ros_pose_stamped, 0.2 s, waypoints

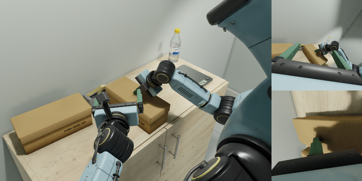R 577 -98 119, 62 11 -78, -76 -14 -63, 0. L 409 145 329, 72 -69 -11, -67 -73 15, 110. Camera -23 504 782, 56 -56 -61, -69 -72 2
right_pose: {position: {x: 0.5768, y: -0.0977, z: 0.1194}, orientation: {x: -0.724, y: 0.604, z: -0.216, w: 0.254}}
right_gripper: {position: 0.0000}
left_pose: {position: {x: 0.4089, y: 0.1453, z: 0.3289}, orientation: {x: 0.709, y: -0.226, z: 0.600, w: 0.294}}
left_gripper: {position: 0.1100}

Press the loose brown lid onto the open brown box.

right_pose: {position: {x: 0.5767, y: -0.0986, z: 0.1090}, orientation: {x: -0.725, y: 0.605, z: -0.214, w: 0.250}}
left_pose: {position: {x: 0.4098, y: 0.1453, z: 0.3284}, orientation: {x: 0.709, y: -0.225, z: 0.599, w: 0.294}}
